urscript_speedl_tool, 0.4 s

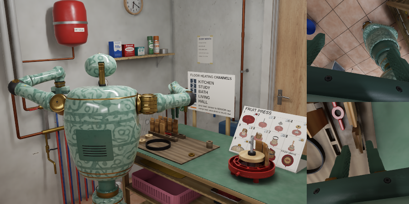R 136 560 2036, 0 100 0, 74 0 67, 28. L -620 419 1925, 0 100 0, 99 0 -11, 110. Base. Camera 714, -1 21 98, 100 3 0

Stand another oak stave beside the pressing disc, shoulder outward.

speedl(in_tool([-0.003, 0.000, 0.092, 0.00, 0.00, -0.01]), a=5) # right
rq_move(190) # right
speedl(in_tool([0.000, 0.000, 0.000, 0.00, 0.00, 0.00]), a=5) # left
rq_move(0) # left
set_base([0.000, 0.000, 0.000])
